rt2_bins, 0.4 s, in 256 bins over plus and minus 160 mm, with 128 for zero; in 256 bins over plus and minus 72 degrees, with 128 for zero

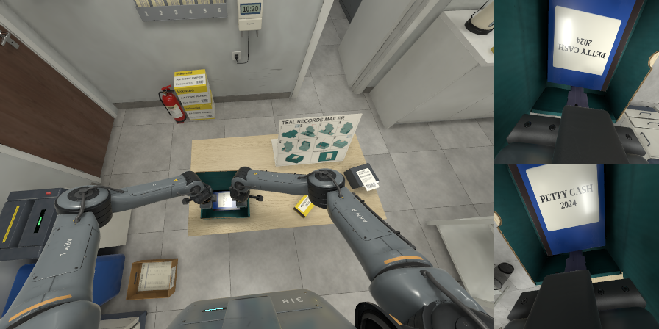R 355 8 860, 0 -1 -100, 100 -5 0, 0. L 364 175 859, -1 1 -100, -100 5 1, 0. Base. Camera 215 -5 1745, 36 -3 -93, -9 -100 0

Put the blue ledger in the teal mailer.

0 129 124 97 128 128 128 252 129 132 97 128 128 128 255 128 128 128
